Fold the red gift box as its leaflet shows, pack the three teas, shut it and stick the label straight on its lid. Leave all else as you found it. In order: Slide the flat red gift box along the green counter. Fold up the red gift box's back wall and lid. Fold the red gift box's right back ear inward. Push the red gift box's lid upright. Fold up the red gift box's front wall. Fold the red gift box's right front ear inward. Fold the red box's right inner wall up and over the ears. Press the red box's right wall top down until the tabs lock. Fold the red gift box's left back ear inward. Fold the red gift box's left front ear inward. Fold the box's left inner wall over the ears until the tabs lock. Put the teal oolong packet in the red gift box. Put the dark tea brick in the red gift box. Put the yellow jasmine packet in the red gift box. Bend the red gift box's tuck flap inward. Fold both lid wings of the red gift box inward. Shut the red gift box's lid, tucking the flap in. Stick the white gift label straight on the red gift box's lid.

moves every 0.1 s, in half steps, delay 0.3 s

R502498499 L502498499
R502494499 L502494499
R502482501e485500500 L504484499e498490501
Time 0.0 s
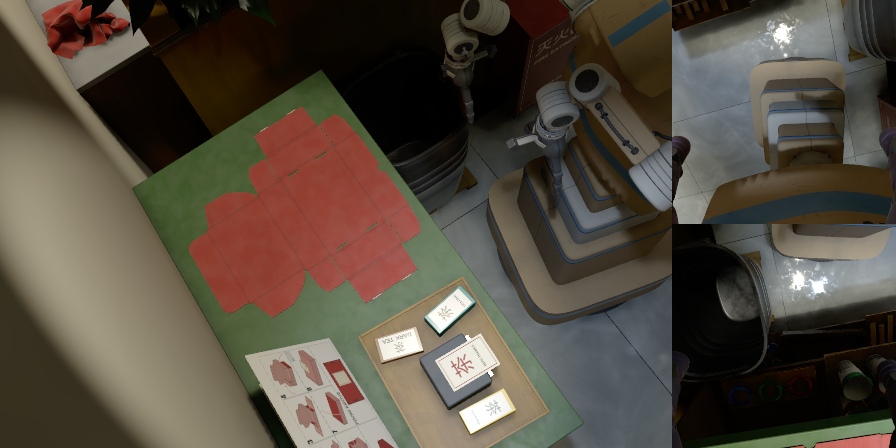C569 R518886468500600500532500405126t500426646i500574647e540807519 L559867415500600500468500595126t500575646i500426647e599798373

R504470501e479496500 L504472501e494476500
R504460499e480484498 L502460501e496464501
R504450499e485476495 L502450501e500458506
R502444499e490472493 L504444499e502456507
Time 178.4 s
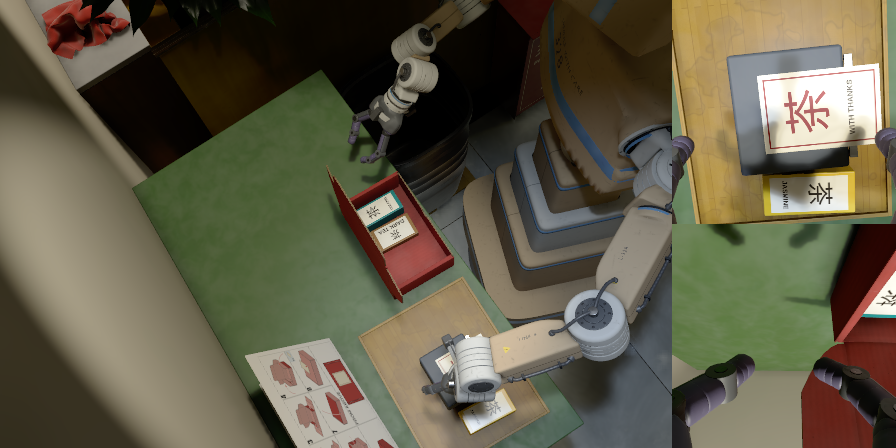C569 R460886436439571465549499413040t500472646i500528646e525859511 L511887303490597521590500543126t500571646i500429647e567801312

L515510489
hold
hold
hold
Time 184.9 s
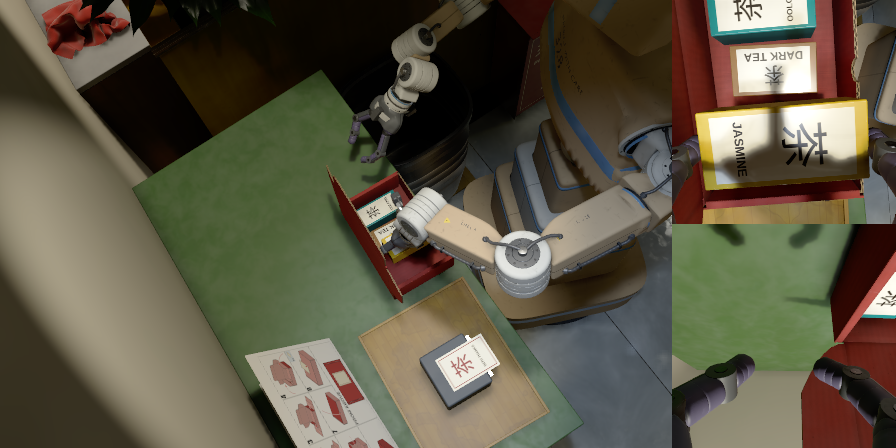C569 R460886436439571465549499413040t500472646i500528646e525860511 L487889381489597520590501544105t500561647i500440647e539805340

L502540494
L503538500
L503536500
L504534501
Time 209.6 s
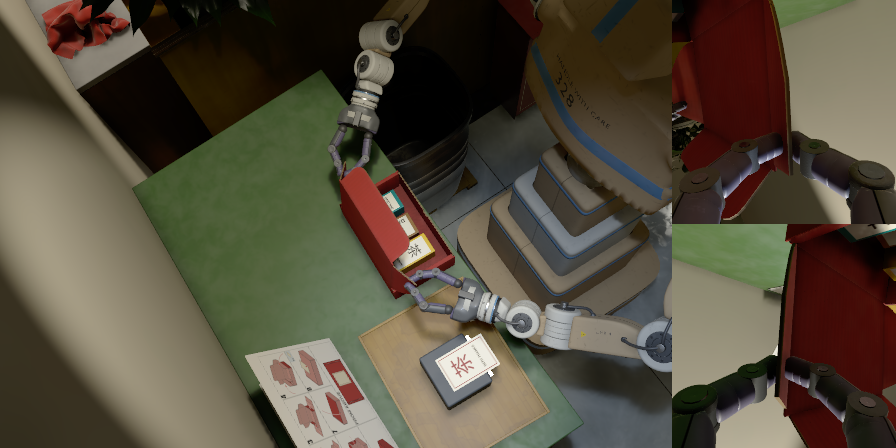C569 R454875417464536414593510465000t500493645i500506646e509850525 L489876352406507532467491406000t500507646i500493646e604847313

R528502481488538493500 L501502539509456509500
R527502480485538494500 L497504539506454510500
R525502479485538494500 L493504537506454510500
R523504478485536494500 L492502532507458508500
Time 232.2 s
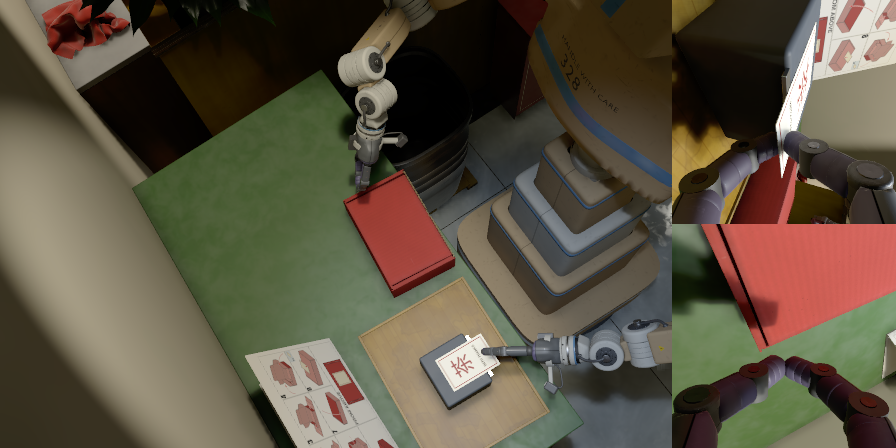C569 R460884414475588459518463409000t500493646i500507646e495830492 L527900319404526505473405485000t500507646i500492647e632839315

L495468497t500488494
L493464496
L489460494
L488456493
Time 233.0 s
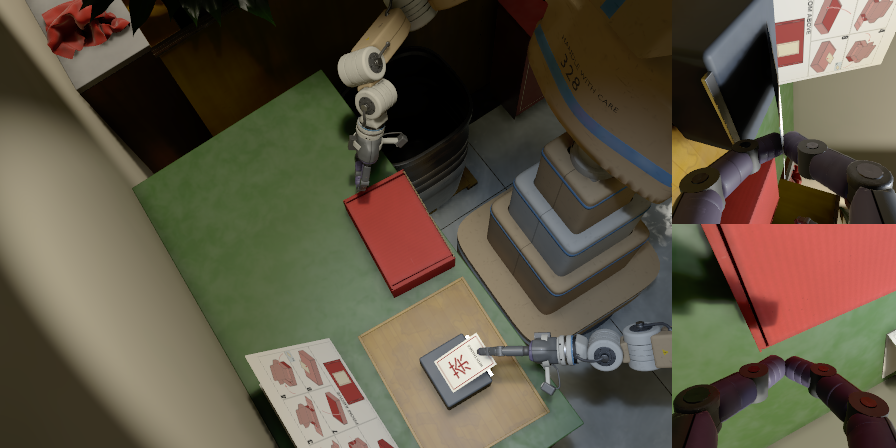C569 R460884414475588459518463409000t500493646i500507646e495830492 L524889318404526505473405485000t500505645i500494646e633833310

L496476500
hold
hold
L480498550
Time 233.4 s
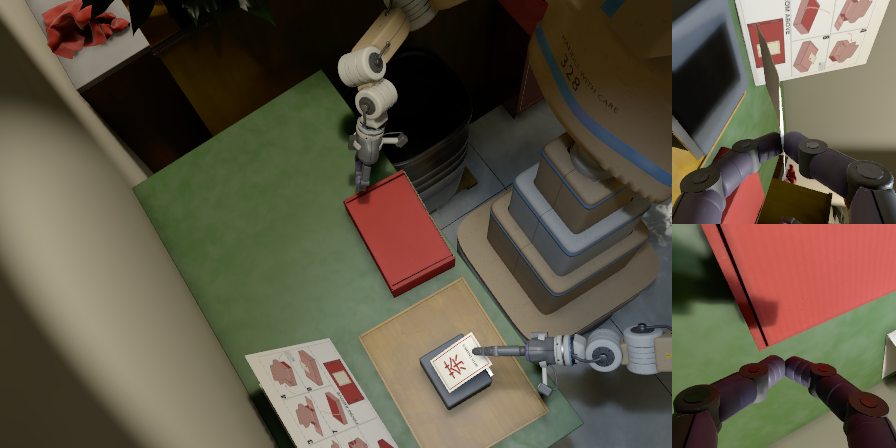C569 R460884414475588459518463409000t500493646i500507646e495830492 L521879316404526506473405485000t500506646i500494646e634827307

L458500603
L450502626500502500500
L453502625e439548537
L453500620
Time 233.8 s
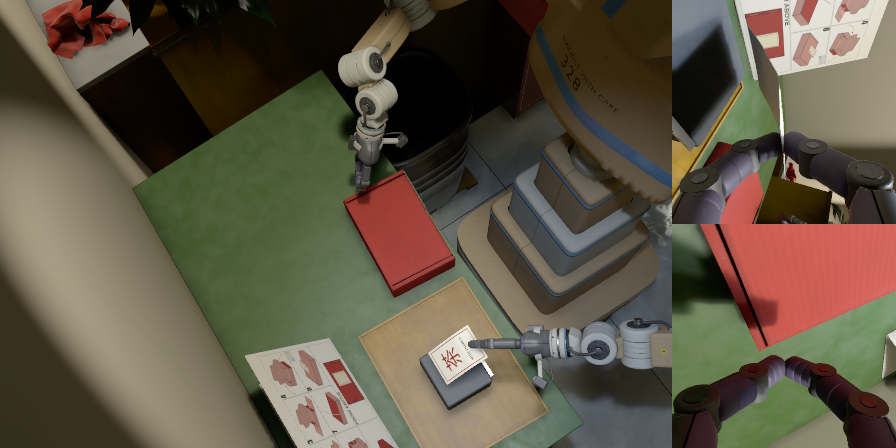C569 R460884414475588459518463409000t500493646i500507646e495830493 L518879323404526506473405485000t500506646i500493646e633828307

L451500624499502502500
L455502621
L454500623500502500500
L454500618
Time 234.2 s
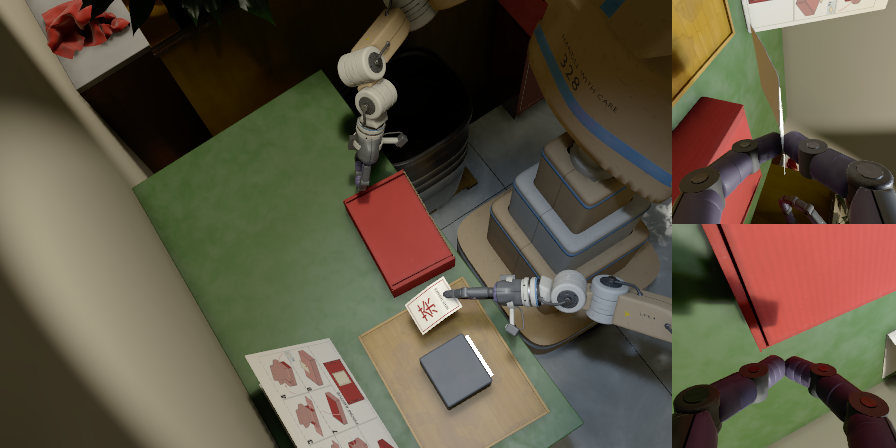C569 R460884414475588459518463409000t500493646i500507646e495830492 L507880349404526507473405485000t500506646i500493646e621839316

L454502618500502500500t500493497i500508497
L455502617t500492497i500510496
L456504615500502500500t500491496i500512495
L468518589t500490495i500514493
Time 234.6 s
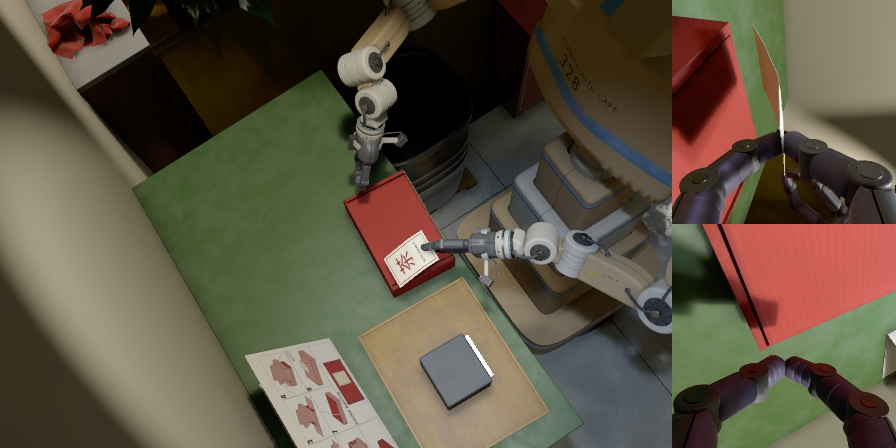C569 R460884414475588459518463409000t500493646i500507646e495830492 L496881376404526508473405486000t500506646i500493646e607849332

L481528556500502500500t500489494i500516492
L494520524t500487493i500518491
Lt500490495i500515493
Lt500494497i500509496
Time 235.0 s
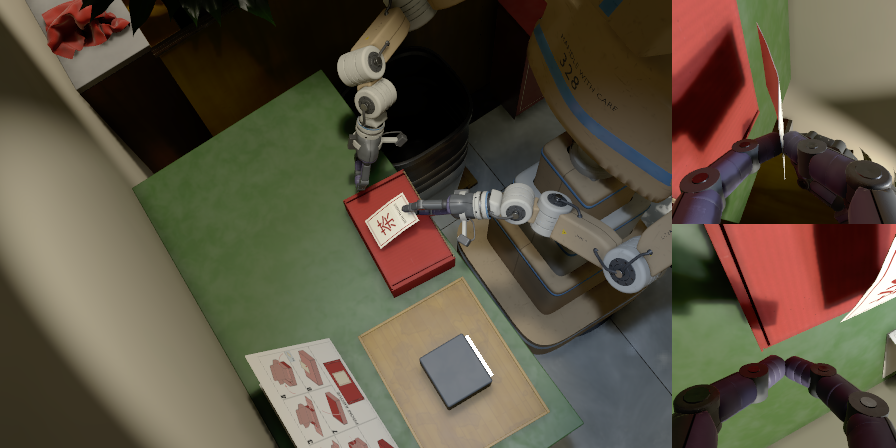C569 R460884414475588459518463409000t500493646i500507646e495830492 L488884397404526510473405486000t500505646i500493646e596853352

Lt500495498i500507497
hold
hold
hold
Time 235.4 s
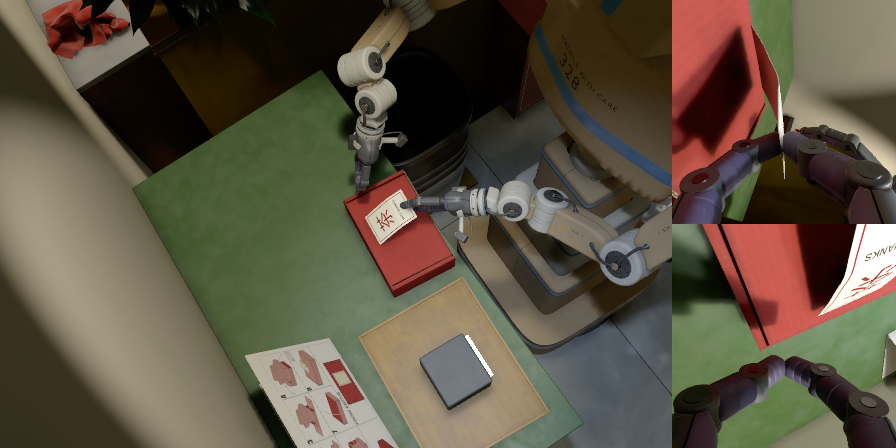C569 R460884414475588459518463409000t500493646i500507646e495830492 L487886399404526510473405486000t500506646i500493646e595854355

R504496500 L504496497
hold
hold
hold
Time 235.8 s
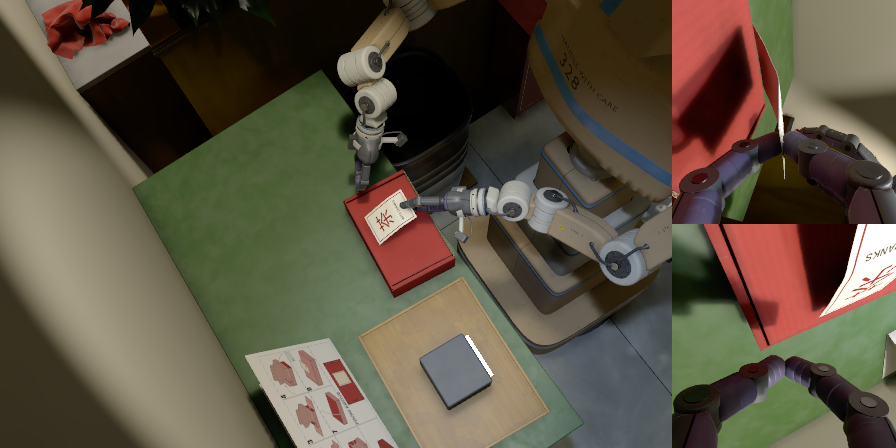C569 R460884414475588459518463409000t500493646i500507646e495830492 L487886399404526510473405486000t500506646i500493646e595854355

L508510502501500498500
L513522505502500496500
L512524504505500491500
L506520501509502482500
L501516498512502473500
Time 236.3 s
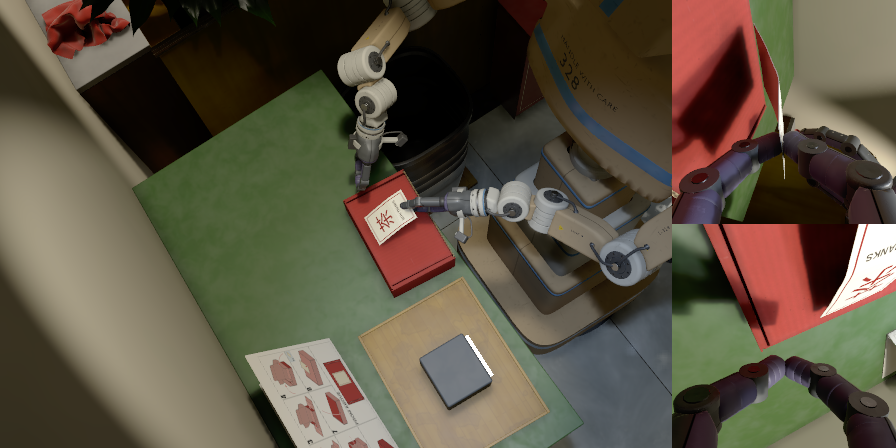C569 R460884414475588459518463409000t500493646i500507646e495830493 L487887399404526510473405486000t500506646i500493646e595854355

L499512497514500469500t500493497i500508497
L501504498510500481500t500492496i500510495
Lt500491495i500512494
Lt500494497i500507497
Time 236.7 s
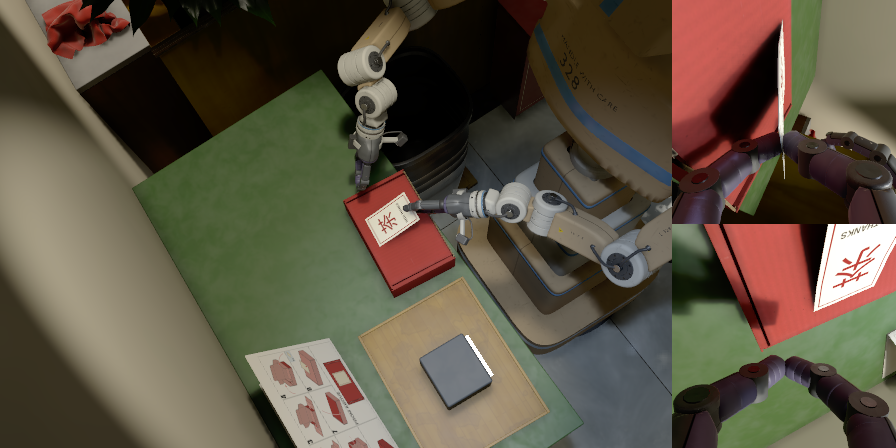C569 R460884414475588459518463409000t500493646i500507646e495830492 L488893400408537513461410480000t500506646i500493646e595853354

hold
R506500494
R521512461 L504498500
R540526426500498500500
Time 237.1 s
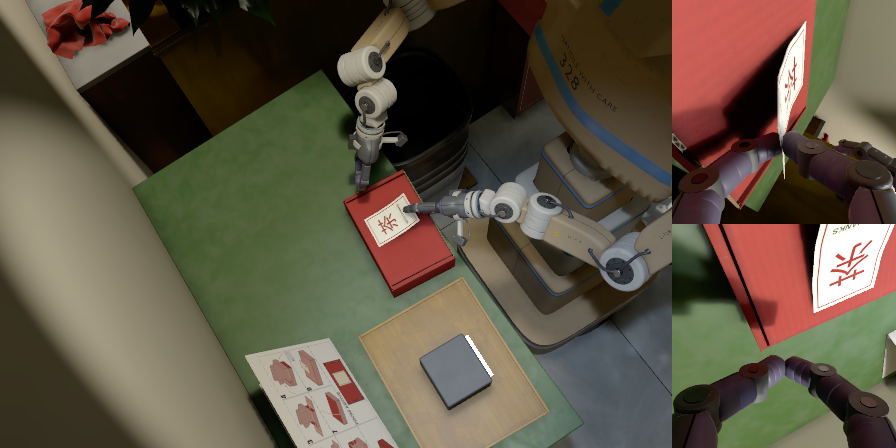C569 R460884414475588459518463409000t500493646i500507646e495830493 L488894400412545515453415476000t500505646i500493646e594853353

R549532408
R545530417 L505496498
R531532442 L505496503
R518532471
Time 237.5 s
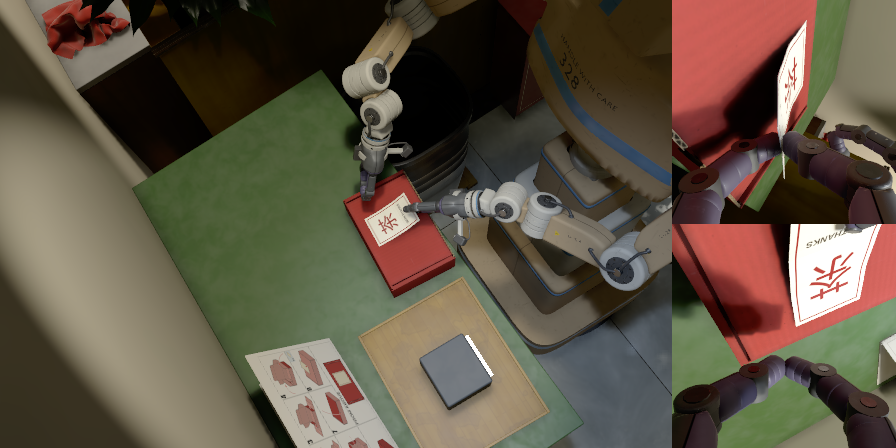C569 R464888406476588459518463409000t500493646i500507646e497832486 L488894400412545515453415476000t500505646i500493646e594853353

R507530490
R505526498
R504520502
R502514501
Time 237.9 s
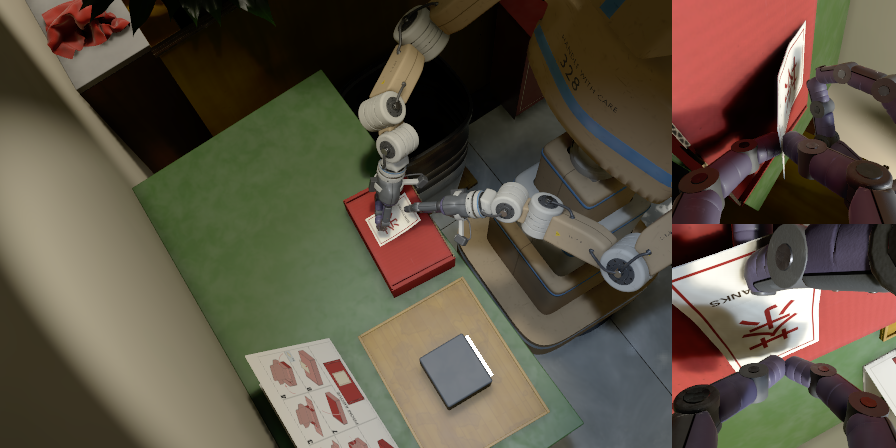C569 R470895393476588459518463409000t500493646i500507646e500835476 L489894400412545515453415476000t500505646i500493646e594853353

R504512502t500511494i500480489
R504512500t500520486i500465474 Li500509496
Rt500524481i500458465 Lt500495498i500508497
Rt500520484i500462469
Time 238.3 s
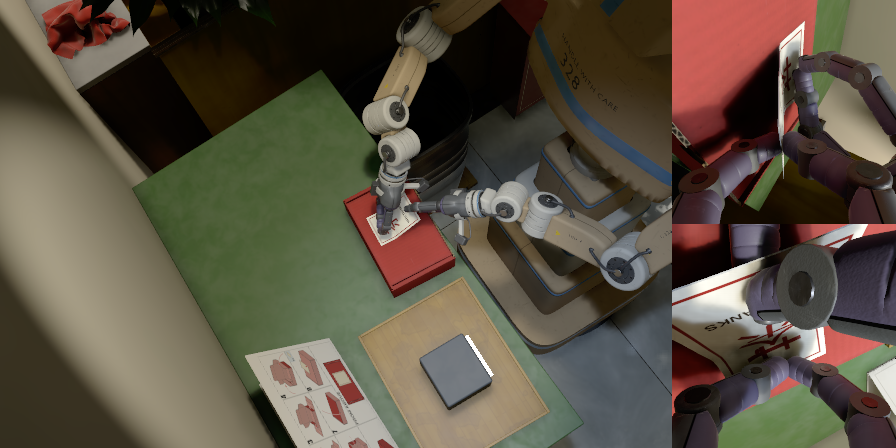C569 R471899393475588459518462409000t500496644i500509647e501836476 L489894400412545515453415476000t500505646i500493646e594853353

Rt500523484i500459467
Rt500492505i500501502
R504506500
R504510500t500493505i500499502
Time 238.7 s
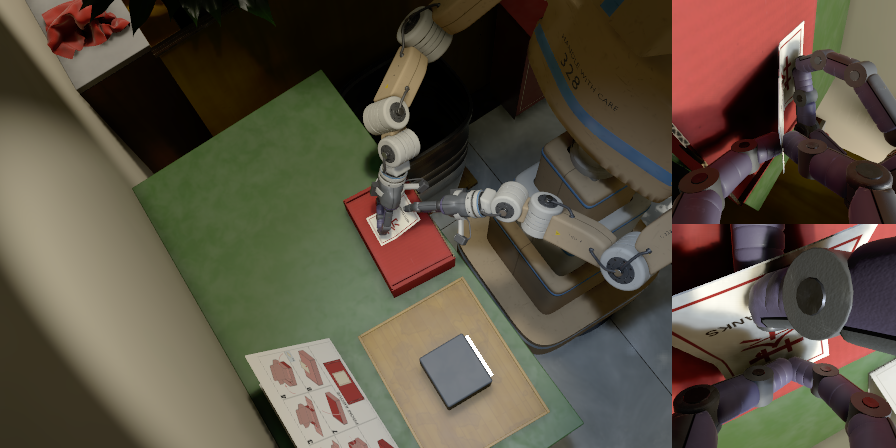C569 R470900393475588459518462409000t500498641i500507645e502837476 L489894400412545515453415476000t500506646i500493646e594853353

R504516500t500495504i500496500
R504518500i500500499
Rt500496504
R504518500i500497499 Lt500494497
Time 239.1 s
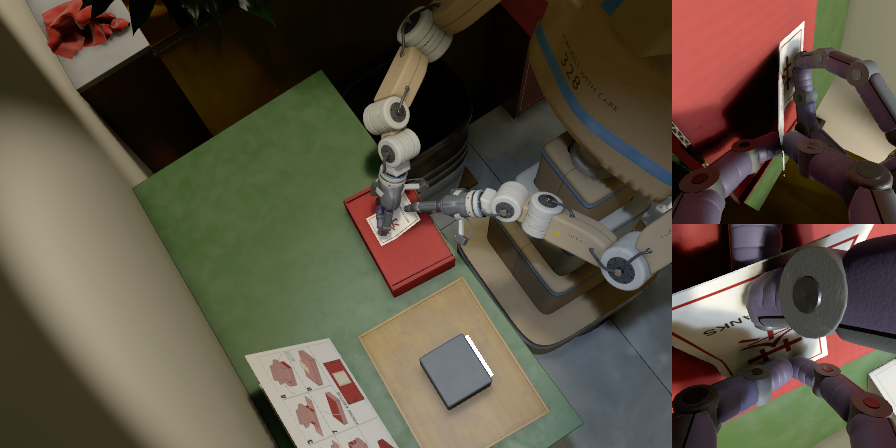C569 R470900393475587458518462409000t500498642i500510647e502837476 L489894400412545515453415476000t500506646i500493646e594853353

Rt500495502i500489496
hold
Rt500495502i500488496
Lt500496498i500506498
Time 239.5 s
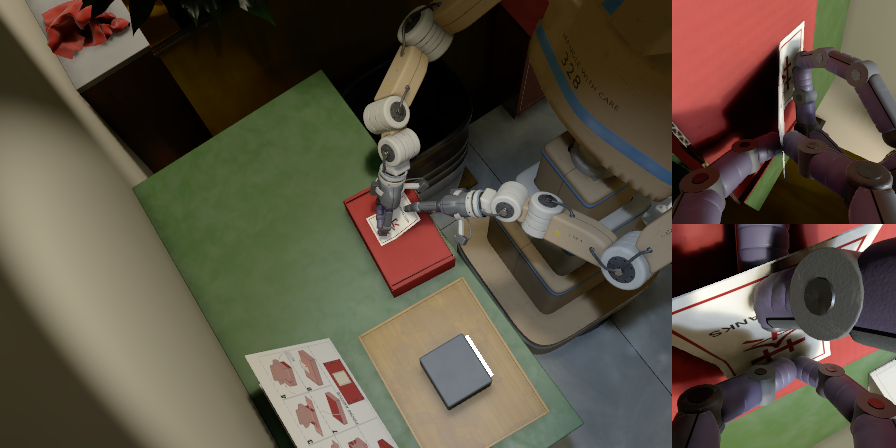C569 R470900393475587458518462409000t500500642i500512647e502837476 L489894400412545515453415476000t500506646i500493646e594853353

Lt500499499i500502499
Lt500501500i500499500
Lt500503500i500497500
Lt500505500i500494500
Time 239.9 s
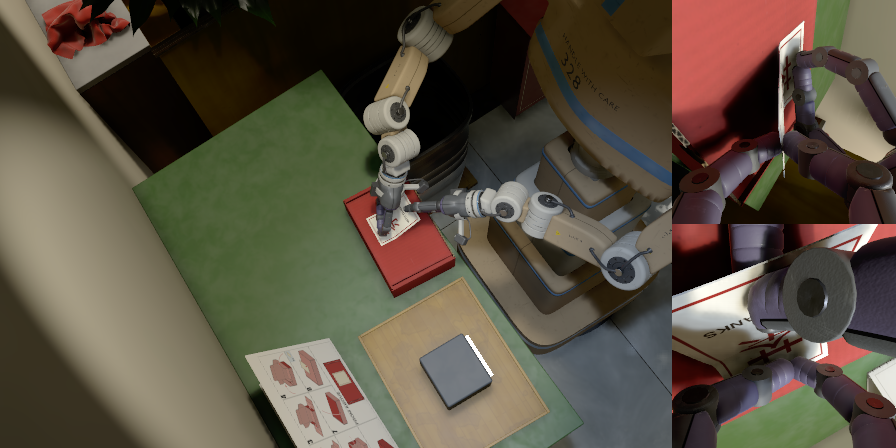C569 R470900393475587458518461410000t500499641i500510646e502837476 L489894400412545515453415476000t500506646i500493647e594853353

Lt500515500i500484500
Li500483499
Li500484499
Li500490499
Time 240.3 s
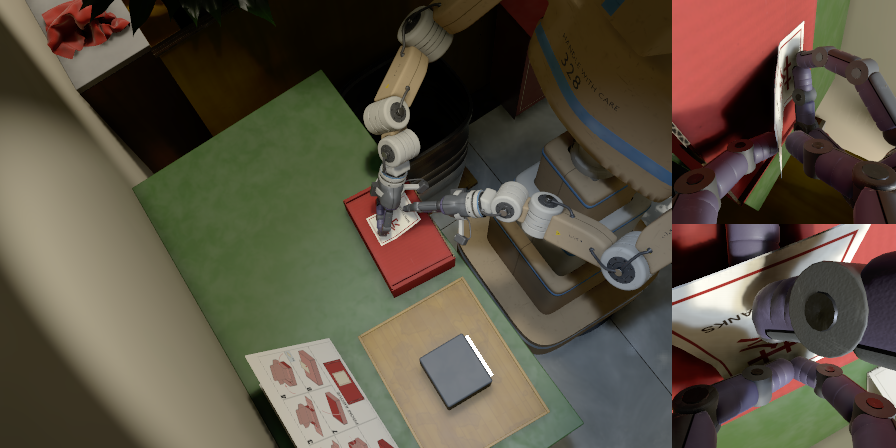C569 R470900393475587458518461410000t500499641i500510646e502837476 L489894400412545515453415476006t500511646i500489647e594853353

hold
Li500497500
Li500498500
Li500499500
Li500500501
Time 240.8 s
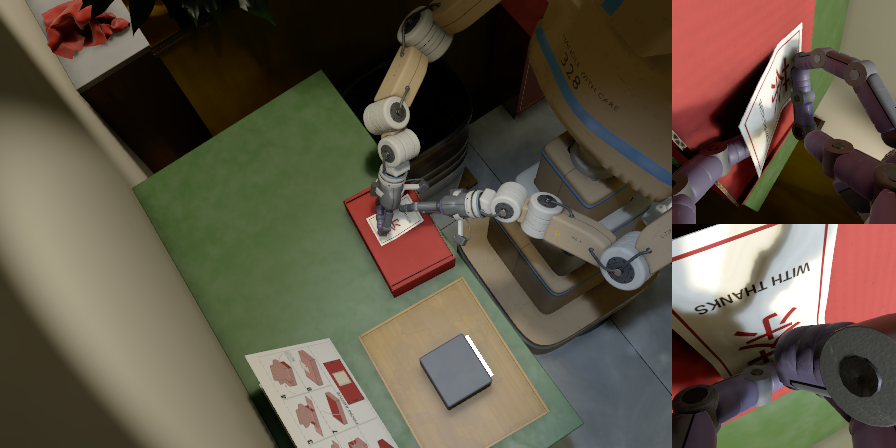C569 R470900392475587458518461410000t500499641i500510646e502837476 L488894400412544515453415476033t500522646i500473646e594853353

Li500501500
hold
Li500501500
Li500502500
L503498499i500502501
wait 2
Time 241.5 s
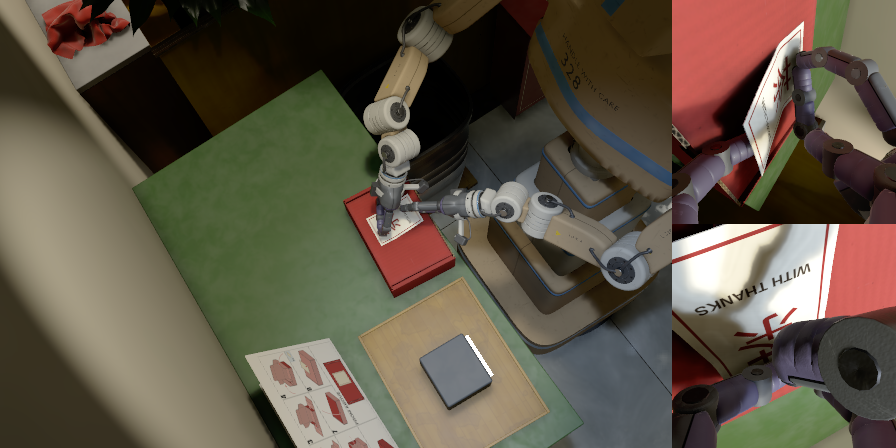C569 R470900392475587458518461410000t500499641i500510646e502837476 L489894400412545515453415477031t500522646i500475646e594853353

Li500501500
Li500501500
hold
Li500501500
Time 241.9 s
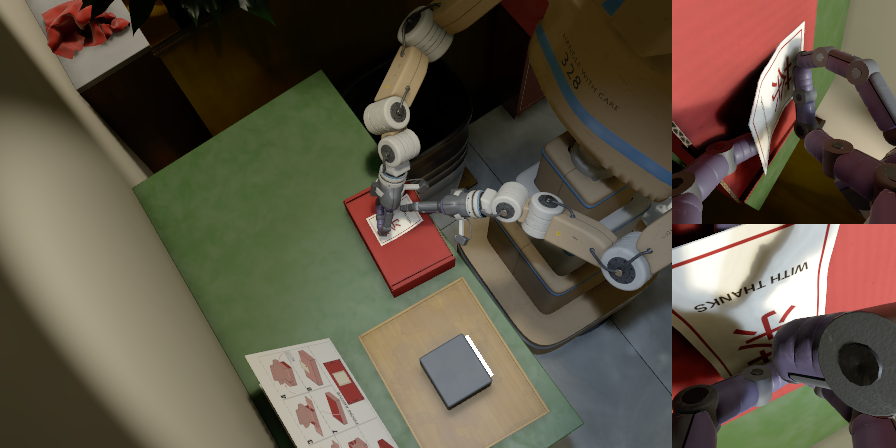C569 R470900392475587458518461410000t500499641i500510646e502837476 L489894400412545515453415476029t500522646i500477647e594853353

L504498500
L516496500
L527496496
L532496495
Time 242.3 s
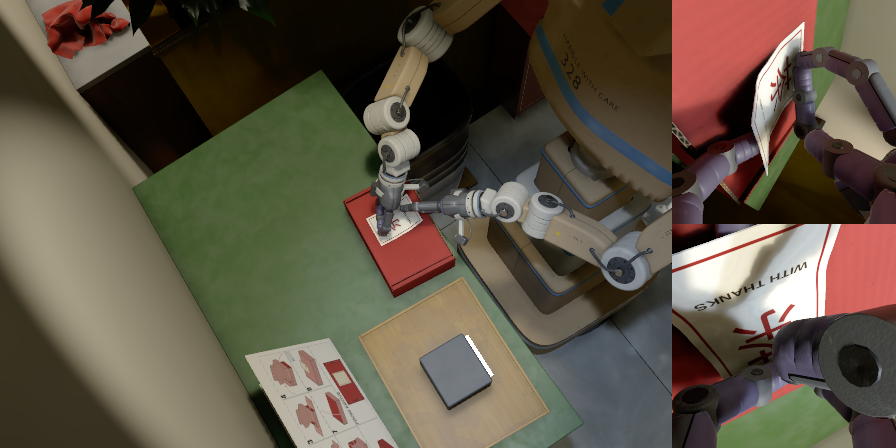C569 R470900392475587458518461410000t500499641i500510646e502837476 L489894400412545515453415476028t500522646i500478647e594853353

L536496497
L547490493
L560482489
L580474482
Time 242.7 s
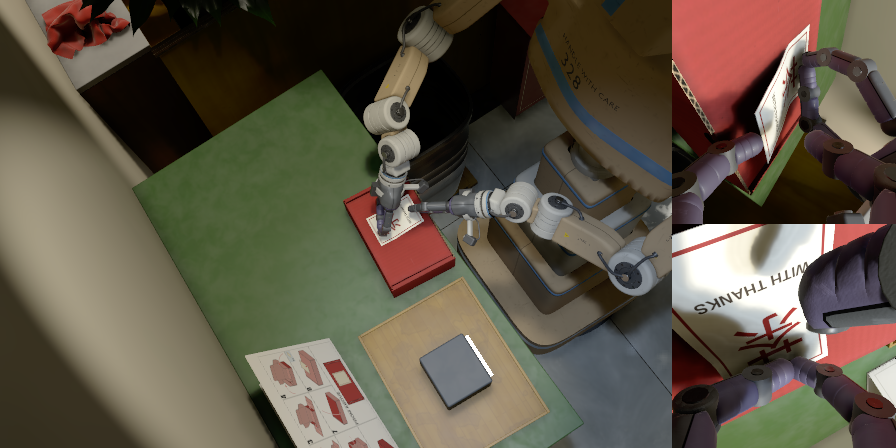C569 R470900392475587458518461410000t500499641i500510646e502837476 L494893399412545515453415476028t500522646i500478647e597854351

L586470480
L558478486
hold
hold
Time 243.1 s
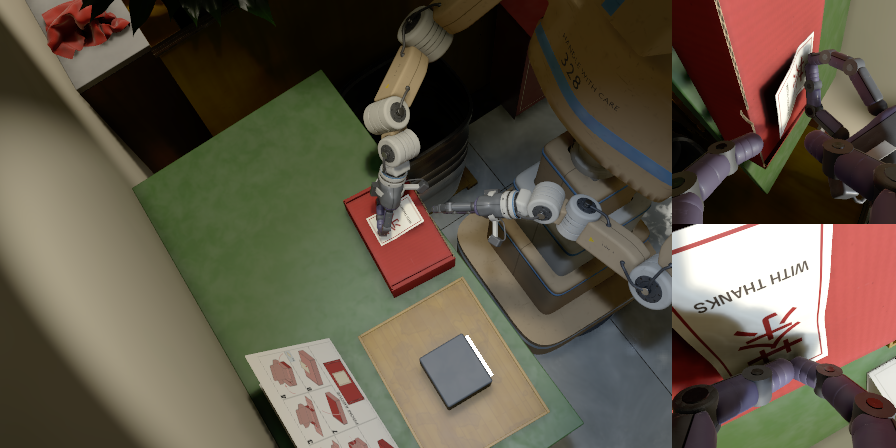C569 R470900392475587458518461410000t500499641i500510646e502837476 L509889397412545515453415477028t500522646i500478647e606855344

hold
hold
hold
hold
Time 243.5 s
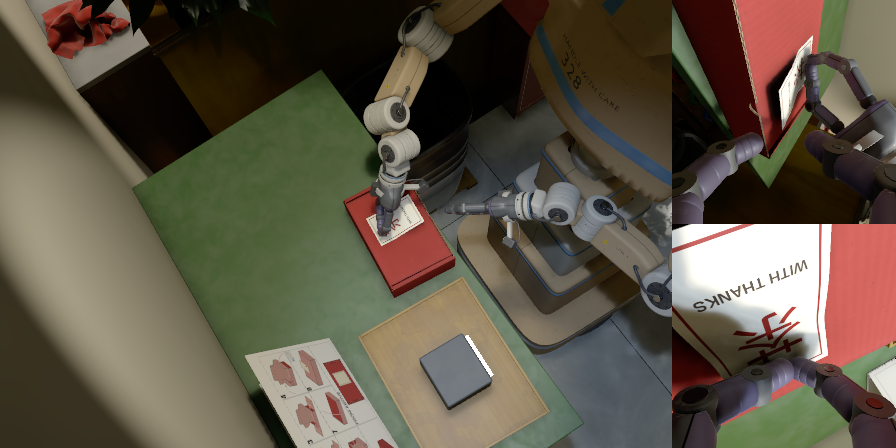C569 R470900392475587458518461410000t500499641i500510646e502837476 L514888395412545515453415476028t500522646i500478647e612855340

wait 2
R505512503 L519484474
R509508505 L536470447
R522506510 L543464432e538468430
R534506516 L544464435500500500500
R542508523 L545462438
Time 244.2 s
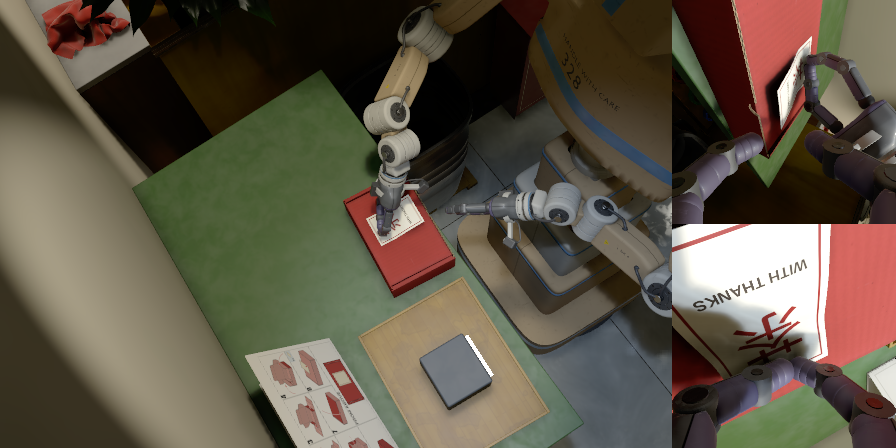C569 R470900392475587458518461410000t500499641i500510646e502837476 L515887394412545515453415476028t500522646i500478647e613855338

R540510524t500498502i500490496 L542464443
R527512517t500499502i500489496 L525478466
R517516511t500499502i500487495
R510518507t500500501i500486494 L499498502
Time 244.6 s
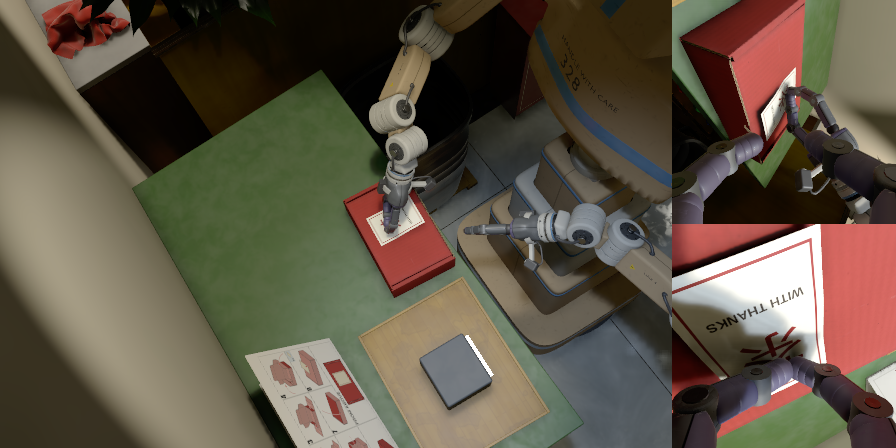C569 R475900394475587458518462409000t500498641i500509646e503839480 L524879379412545515453415476028t500522646i500478647e622847324

Rt500501500i500484493
Ri500483493
Rt500502500i500482492
Rt500503499i500480491
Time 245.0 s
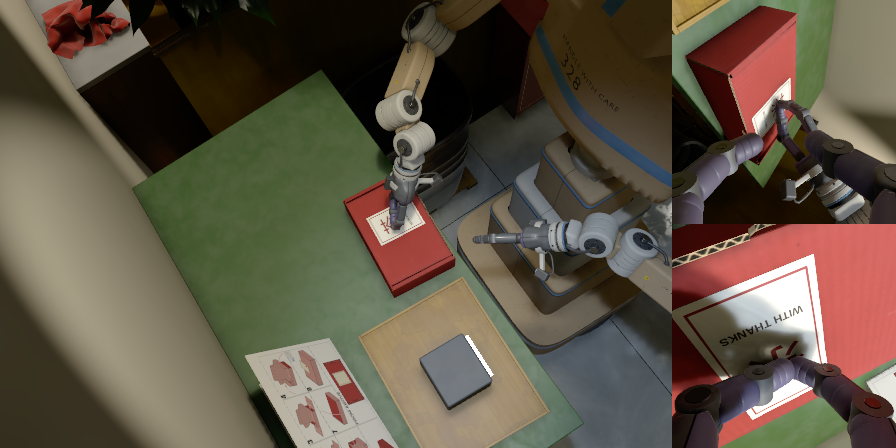C569 R478900396475587458518461410000t500499642i500510646e504840482 L527876374412545515453415476028t500522646i500478647e626844320

hold
Rt500504499i500478490
R510512507t500505498i500477489
R513510509t500506498i500476488
R525508516t500506497i500475487
R540510524t500507496i500474486
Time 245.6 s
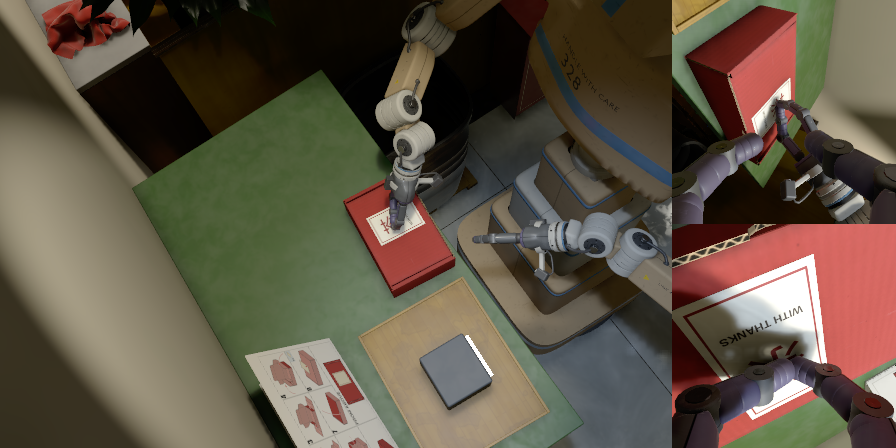C569 R478900396475587458518461410000t500499641i500510646e504840482 L527876374412545515453415476028t500522646i500478647e626844320

R545510526503500499500t500496504i500496500
R544512524
R530514516i500495500
R518518512t500501500i500483493
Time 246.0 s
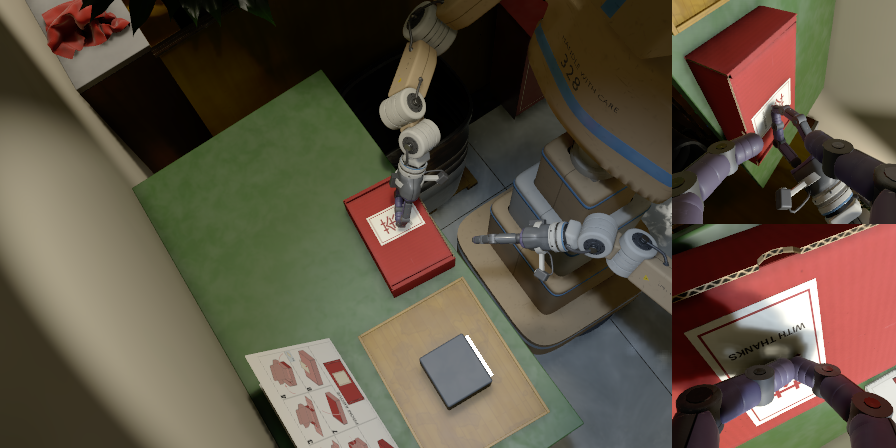C569 R481900397475587458518462409000t500499642i500509646e505842484 L527877374412545515453415476028t500522646i500478647e626844320

Rt500513492i500465479
R508520507t500522484i500452464
Rt500523483i500452463
R506518510t500521485
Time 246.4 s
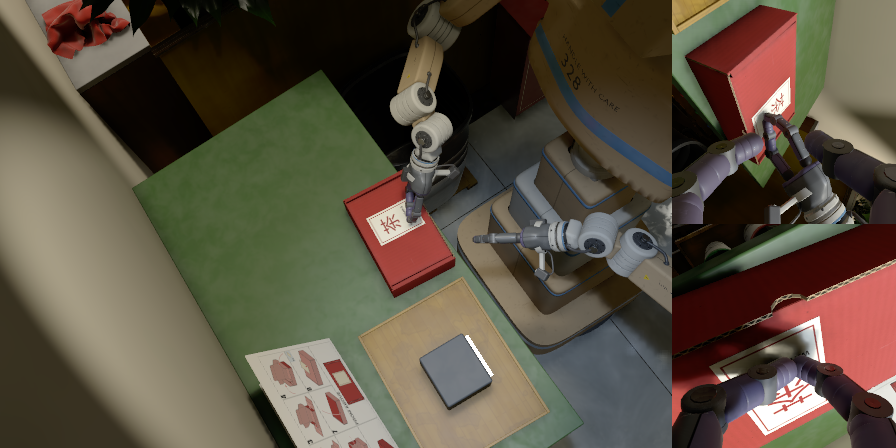C569 R487900400475587458518461410000t500501643i500512648e507844487 L527876374412545515453415476028t500522646i500478647e626844320

Ri500453465
Ri500453464
hold
R501498503500500500500
Rt500519486i500454465
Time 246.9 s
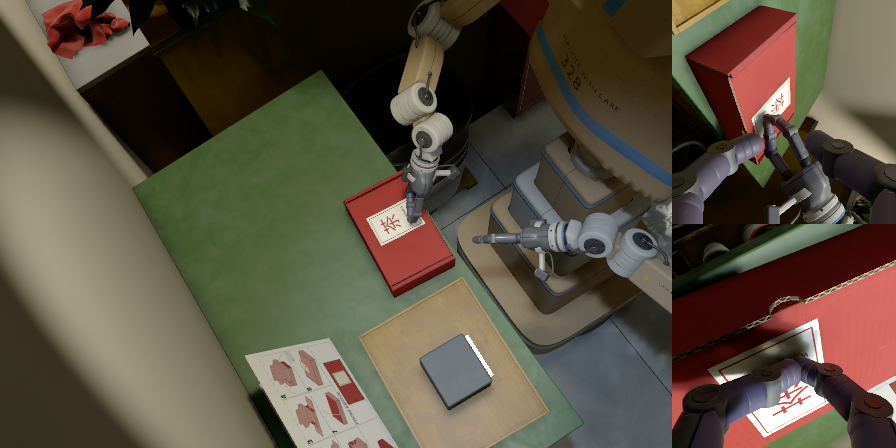C569 R488901400475587457518461410000t500504640i500511647e507844487 L527877374412545515453415476028t500522646i500478647e626844320

Rt500518486
Rt500518485i500455465
Rt500517485i500456465
Rt500515486i500458467
R504506505503498499500t500510491i500465476
R509516509505498498500t500505496i500474485 L503500504
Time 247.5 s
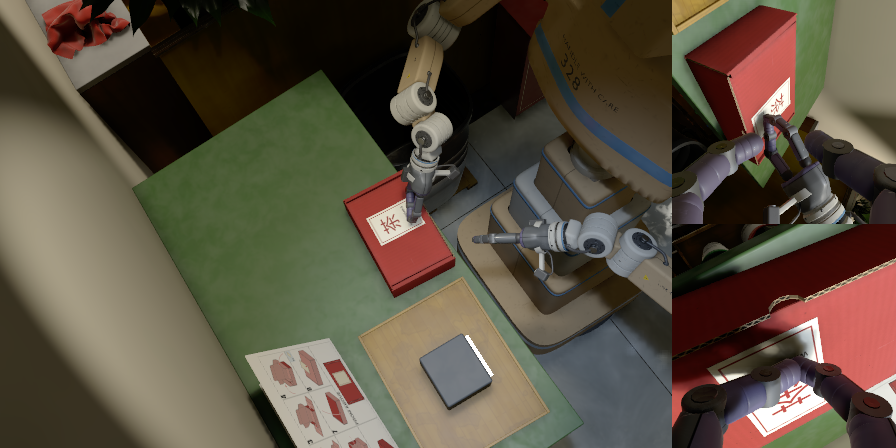C569 R487900400475587457518460410000t500503640i500510647e507844487 L527876374412545515453415476028t500522646i500478647e626844320

R509520512507498499500t500499499i500484492
Rt500494502i500493498
R509520509t500491504i500499502
hold
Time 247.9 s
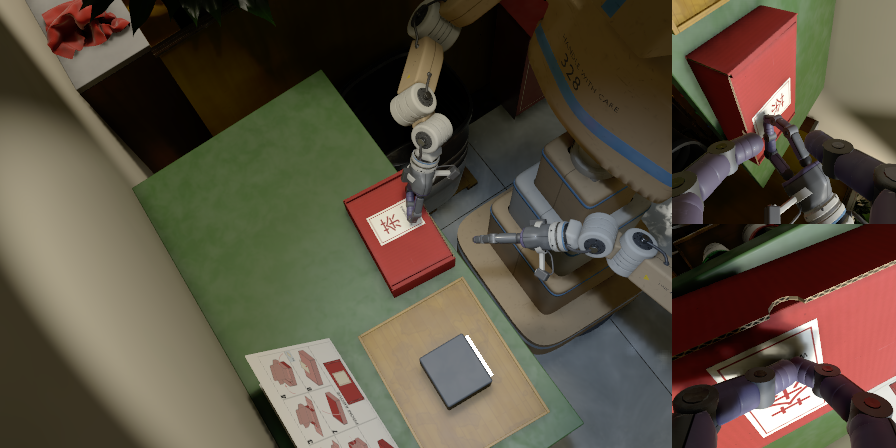C569 R488901400475587458518461410000t500500639i500509645e507844486 L527877374412545515453415476028t500522646i500478647e626844320

Rt500502500i500487496
Rt500514493i500470482
R506512506t500516492i500467479
R503490506t500502499i500481490
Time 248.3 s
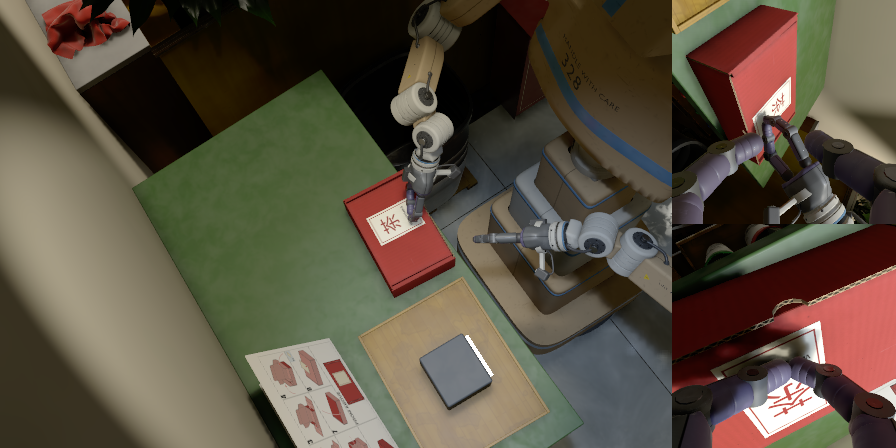C569 R488901400475587458518461410000t500497640i500510646e507844486 L527877375412545515453415476028t500522646i500478647e626844320

R495466509503500499500t500481505i500506500
R474446511498506504500t500471506i500520502
R454444518495510509500i500521502
R438446526493516512500i500516502
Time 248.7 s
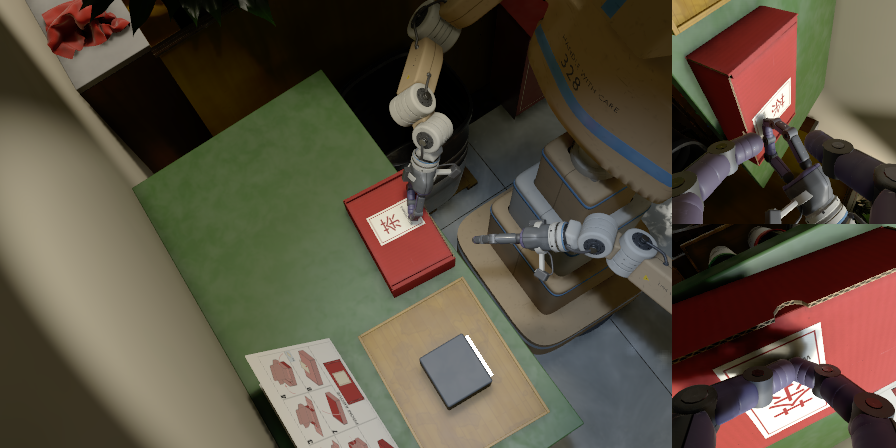C569 R488899401476588459518463409000t500498640i500508645e507844486 L527877374412545515453415476028t500522646i500478647e626844320

R429450530493518512500t500496501
R427450531492518514500i500502500
R436456527493516512500
R466474516496508507500t500501500
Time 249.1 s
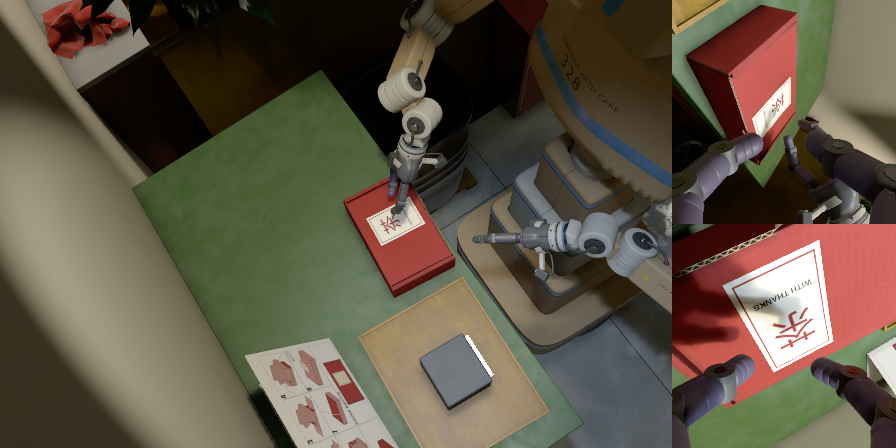C569 R477888405466584458513460409040t500471645i500527647e503841487 L527877374412545515453415476028t500522646i500478647e626844320

hold
hold
hold
hold
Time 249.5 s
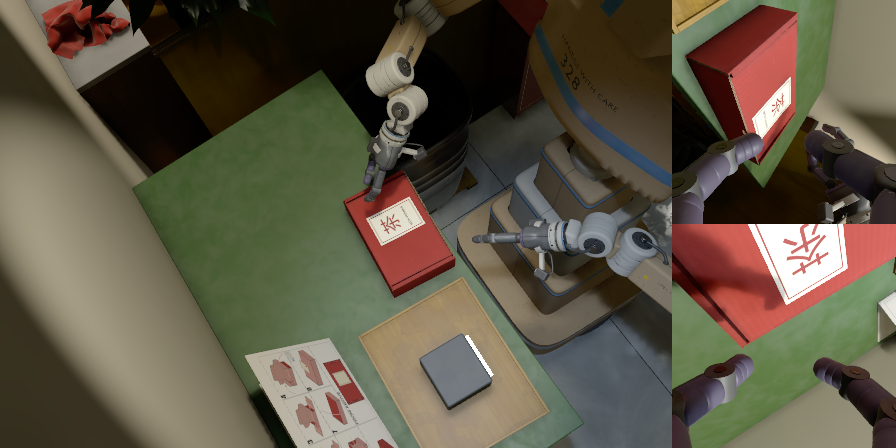C569 R465881409457580458508457410041t500471646i500528647e500837492 L527877375412545515453415476028t500522646i500478647e626844320

R503498499
hold
hold
hold
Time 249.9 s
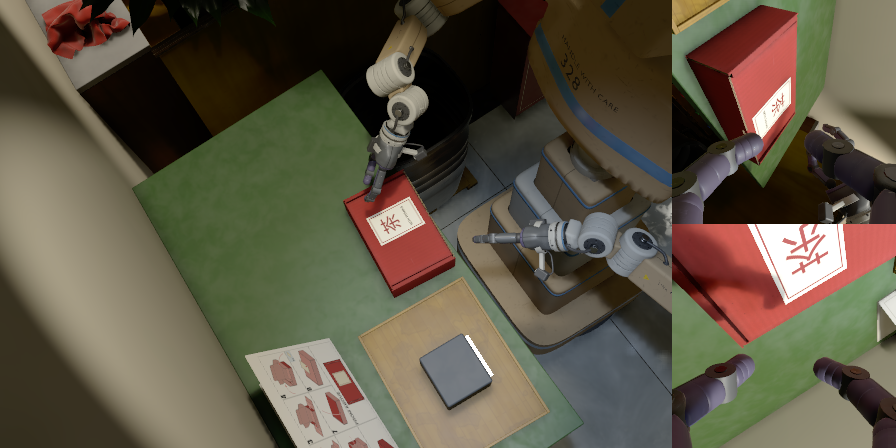C569 R465881409457580458508457410040t500471646i500528647e500837492 L527877374412545515453415476028t500522646i500478647e626844320

hold
hold
hold
hold
